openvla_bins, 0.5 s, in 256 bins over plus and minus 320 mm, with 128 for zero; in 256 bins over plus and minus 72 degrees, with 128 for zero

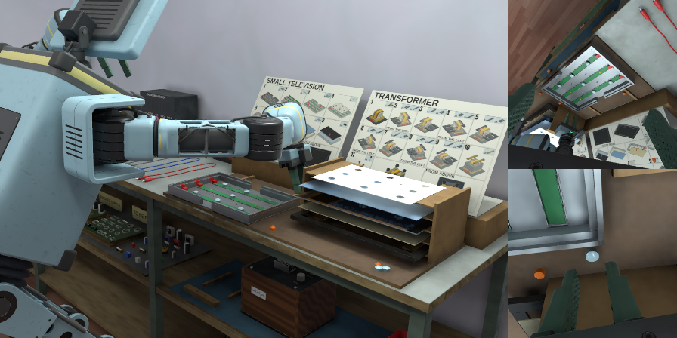R 138 56 1556, 20 97 11, 60 -21 77, 27. L -420 -299 1650, 42 91 6, 24 -18 95, 110. Base. Camera 1353, 3 -96 -28

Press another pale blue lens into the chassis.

129 128 128 128 128 128 62 128 128 128 128 128 128 255 128 128 128
